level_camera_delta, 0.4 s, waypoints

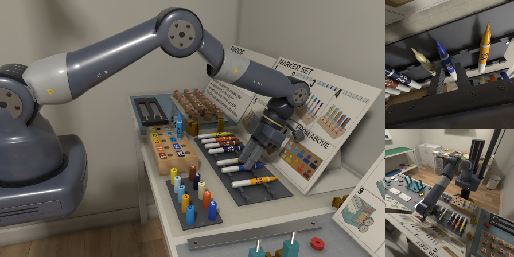R 154 405 694, -48 86 -14, 27 -1 -96, 26. Base. Camera 441, 1 41 91, 100 -2 0

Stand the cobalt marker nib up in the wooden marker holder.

R499512499500500500500 B500500500
